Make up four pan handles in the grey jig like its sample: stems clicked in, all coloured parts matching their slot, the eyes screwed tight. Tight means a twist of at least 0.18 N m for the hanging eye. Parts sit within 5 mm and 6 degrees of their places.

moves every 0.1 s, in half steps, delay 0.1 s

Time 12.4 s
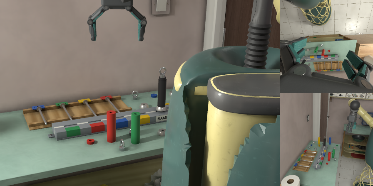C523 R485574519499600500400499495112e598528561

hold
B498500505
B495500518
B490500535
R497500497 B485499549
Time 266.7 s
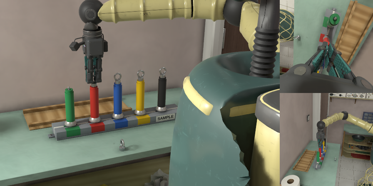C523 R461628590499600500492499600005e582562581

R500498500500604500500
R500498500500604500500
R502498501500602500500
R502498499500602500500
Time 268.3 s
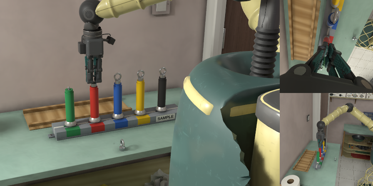C523 R461629590499600500520500402005e574535565

hold
R498498499500498500532
hold
R500500500
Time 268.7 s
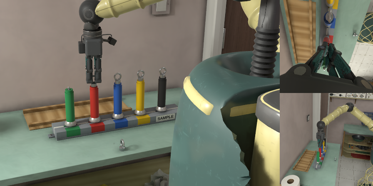C523 R461628590499600500520500402034e574534565

hold
R502500501500498500500
R501500498500464500500
R501500498500420500500
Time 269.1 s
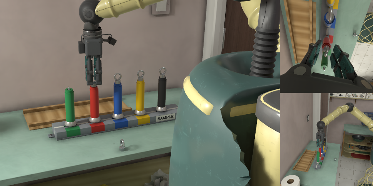C523 R461628591499600500524500403038e574536566

R502500501500398500500
R499500502500394500500
R498500499500394500500
R500500500500394500500
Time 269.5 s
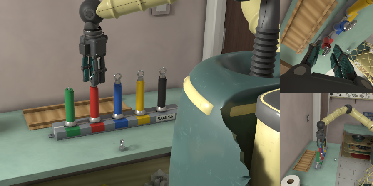C523 R461628590499600500585501447038e578544572

R502500501500392500500
R500500500500392500500
R498500499500394500500
R499502498500396500500
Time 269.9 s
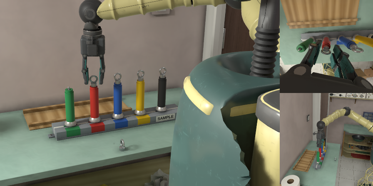C523 R461628590500600500594500535038e580552577

R501500498500398500500
R500500500500398500500
R500500500500396500500
R500500500500398500500
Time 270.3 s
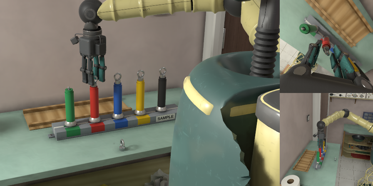C523 R461628590499600501541500591038e581558580

R500500500500398500500
R500500500500398500500
R500500500500398500500
R501500498500398500500
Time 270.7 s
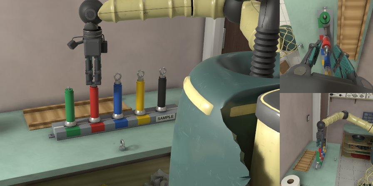C523 R461628591499600501465499594038e582564582

R499500498500398500500e501532511
R498500499500398500500
R500502500500398500500
R500500500501398498500
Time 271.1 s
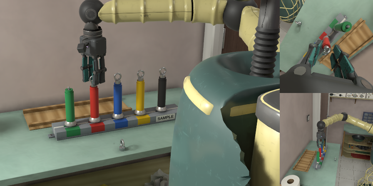C523 R461628591499600500409499542038e583570584

R501500498501398498500
R498500499500398500500
R500500500500398500500
R500500500500398500500
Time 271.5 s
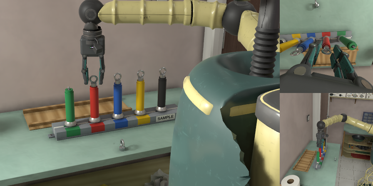C523 R461628590499600500403499476038e582574585

R498500499500398500500
R500500500500398500500e501520504
R501500498500398500500
R501500498500414500500
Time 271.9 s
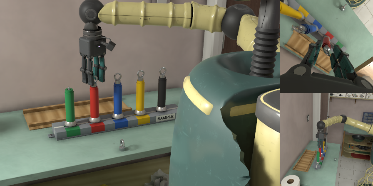C523 R461628590499600500448500414038e582578586

R498498499501454498500
R498498499500486500500
hold
hold
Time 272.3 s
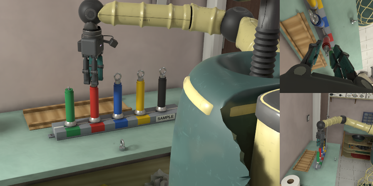C523 R461628590499600500477500403038e582579586

R500500500500500500462
hold
hold
hold
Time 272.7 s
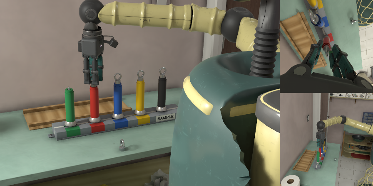C523 R461628590499600500477500403005e582579586

hold
hold
R500498500500518500500
R500498500500556500500
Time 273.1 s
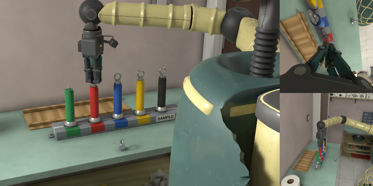C523 R461628590499600500475500403005e582578586

R500498500500588500500e501490498
R500498500501602498500
R502498501501602498500
R500498500500602500500
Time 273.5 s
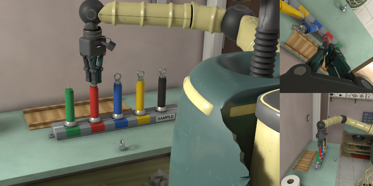C523 R461628590499600500421499439005e582575585

R500498500500604500500
R500498500500602500500e501486496
R500498500500602500500
R500500500500602500500
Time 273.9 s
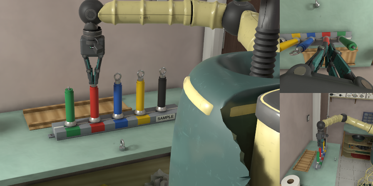C523 R461628590499600500401499512005e582572584

R500500500500602500500
R500498500500604500500
R500498500500602500500
R500498500500602500500
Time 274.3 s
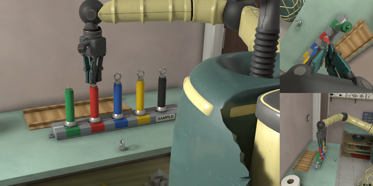C523 R461628590499600500446499584005e582566583

R500498500500602500500e500480494
R500498500500602500500
R500498500500604500500
R500498500500604500500
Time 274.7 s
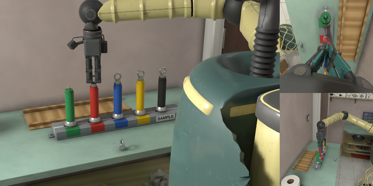C523 R461628590499600500521500598005e582561581

R500498500500602500500
R500498500500602500500
R500498500500602500500
R500498500500604500500
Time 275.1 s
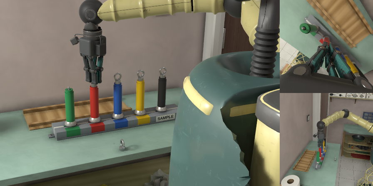C523 R461629590499600500578501562005e581554578

R500498500500606500500
R500498500500606500500e492470483
R500498500501606498500
R500498500500608500500
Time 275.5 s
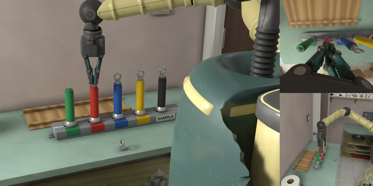C523 R461629590499600500599501487005e579547574

R500498500500608500500
R500498500500606500500
R500498500500608500500
R500498500500604500500
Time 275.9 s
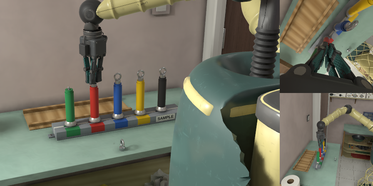C523 R461629590499600500559501419005e576539568

R500498500500570500500
R500498500500528500500
hold
hold
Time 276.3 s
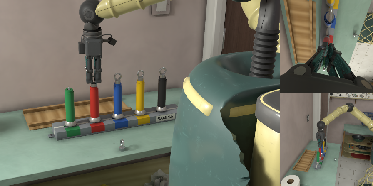C523 R461629590499600500520501402005e574535566

R500498500500500500532
hold
hold
hold
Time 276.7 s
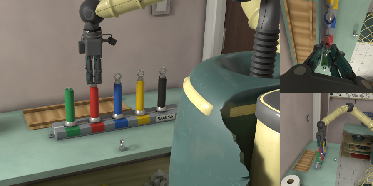C523 R461628591499600500520501402038e574535566

R501500498501484498500
R499500498501444498500
R498500499500412500500
R501502502500400500500
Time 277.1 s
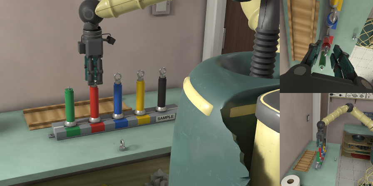C523 R461628590500600501547501412038e576539569

R502500501500400500500
R499500498500400500500
R500500500500400500500
R500500500500398500500
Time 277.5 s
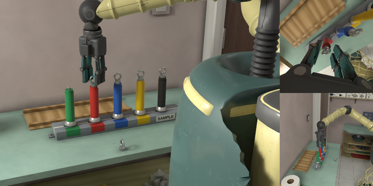C523 R461628590499600501595501469038e579547574

R501500498500398500500
R501500498500400500500
R500500500500400500500
R500500500500400500500
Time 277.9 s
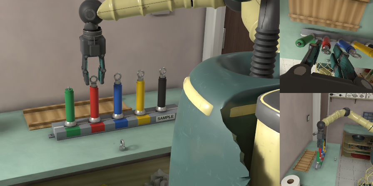C523 R461628590499600501590500544038e581554578

R500500500500398500500e505538518
R498500499500398500500
R498502499500416500500
R500500500500456500500
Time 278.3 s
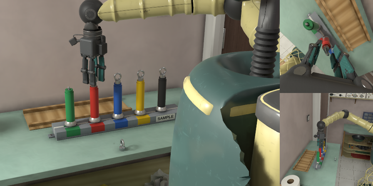C523 R461629590499600501529500596038e582561581

R501498498500488500500
hold
R500500500
R500500500500500500462
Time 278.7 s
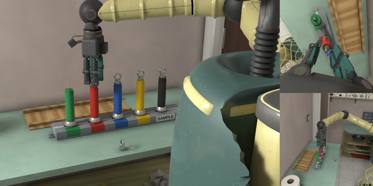C523 R461628590499600501524500597038e582561581

hold
hold
hold
hold
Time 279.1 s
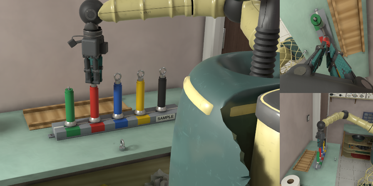C523 R461628590499600500524500597005e582561581

hold
R500500500500516500500
R500500500500556500500
R498500499500590500500
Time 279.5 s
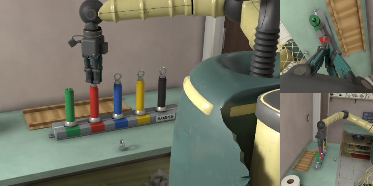C523 R461628590499600500550500587005e582560580

R500500500500602500500
R499500502500604500500
R499500502500604500500
R500500500500604500500
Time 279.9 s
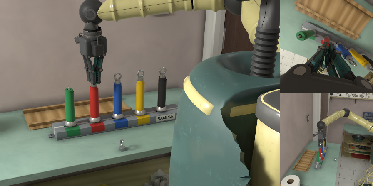C523 R461628590499600500594501535005e580553577

R499500502500604500500
R499500502500604500500
R500500500500606500500
R500500500500604500500e489468480
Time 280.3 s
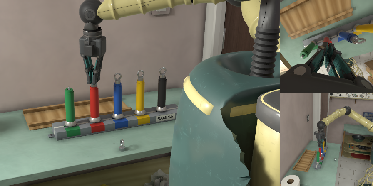C523 R461629590499600501590501457005e578545573

R500500500500588500500
R501500502500568500500
R502500501500558500500
R500500500500554500500
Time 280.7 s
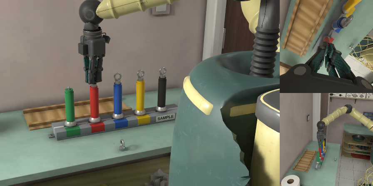C523 R461629590499600501554501416005e576540569

R500500500500536500500
hold
hold
R502500501500502500536
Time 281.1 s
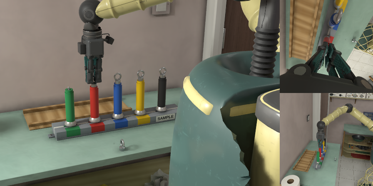C523 R461629590499600501541501409005e576538568

hold
hold
R498500499
R496496499
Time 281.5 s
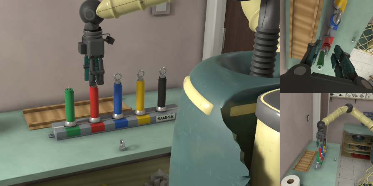C523 R461629591499600501540501408042e576538568

R499472498500496500500
R501444496500488500500
R511434484500464500500
R521446468500436500500
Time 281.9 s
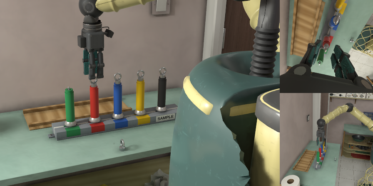C523 R462619589499600501552501414042e578535567

R536490452501424498500
R548534439501424498500
R550560431498430499500
R548568432498436499500e542534528
